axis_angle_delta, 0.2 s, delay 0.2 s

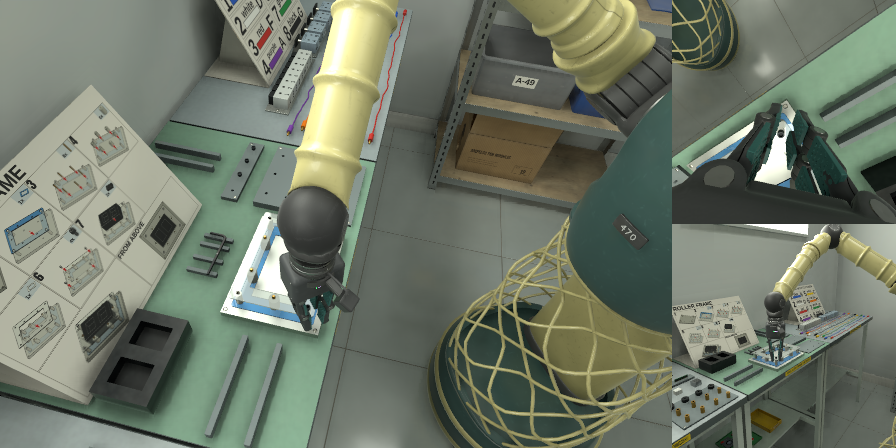R 727 -83 928, -1 0 -100, 99 12 -1, 18. Base. Camera 843 234 1568, -26 -57 -77, -94 34 6

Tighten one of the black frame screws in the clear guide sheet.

position: -0.8 -0.6 0.0; rotation: 0.01 0.00 1.00 49.8
base: 0.0 0.0 0.0
